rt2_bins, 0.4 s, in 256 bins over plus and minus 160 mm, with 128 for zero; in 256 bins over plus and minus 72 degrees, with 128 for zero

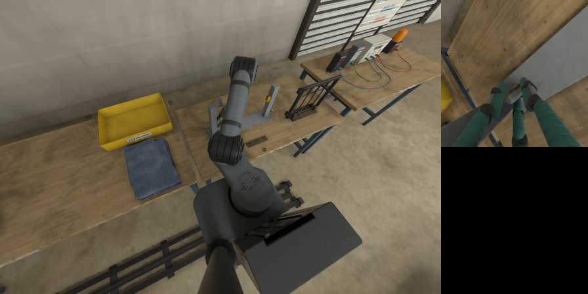R 606 -127 114, 40 23 -89, 4 -97 -23, 32. Base. Camera 1 141 929, 45 -20 -87, -41 -91 0

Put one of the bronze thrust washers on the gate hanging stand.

0 128 128 126 127 128 128 161 128 128 128
